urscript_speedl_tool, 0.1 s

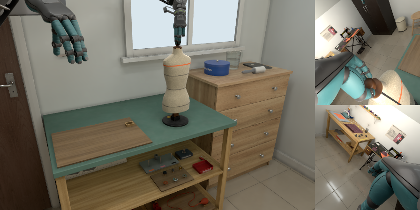R -210 96 559, 5 100 5, 75 0 -67, 96, tips 15 -12 123, 21 106 124, 4 106 125, -13 107 122. L 108 163 1318, 1 100 0, 2 0 100, 25, tips 15 -26 124, 24 -65 125, 6 -67 125, -10 -42 58. Base. Camera 649, 0 38 93, 100 1 0

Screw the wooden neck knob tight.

speedl(in_tool([0.000, 0.000, 0.000, 0.00, 0.00, 0.00]), a=5) # right
rq_move(0) # right
set_thumb([0.000, 0.000, 0.000]) # right
set_index([0.000, 0.000, 0.000]) # right
set_middle([0.000, 0.000, 0.000]) # right
set_ring([0.000, 0.000, 0.000]) # right
speedl(in_tool([0.005, 0.010, 0.005, -0.03, -0.02, 1.40]), a=5) # left
rq_move(230) # left
set_thumb([0.002, -0.045, -0.011]) # left
set_index([-0.006, 0.024, -0.005]) # left
set_middle([0.000, 0.021, -0.003]) # left
set_ring([0.000, 0.000, 0.000]) # left
set_base([0.000, 0.000, 0.00])
